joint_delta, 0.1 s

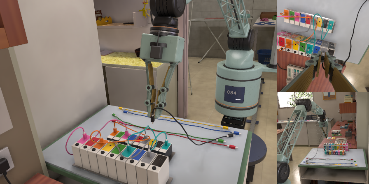R joints 7 47 64 -1 53 -11, 1077 -134 251, 27 -5 -96, -8 99 -8, 10. Torso joints 49. Base. Camera 1692 170 597, -80 -47 -38, -48 87 -7

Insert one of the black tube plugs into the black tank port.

R493510519543431529490 B500500500
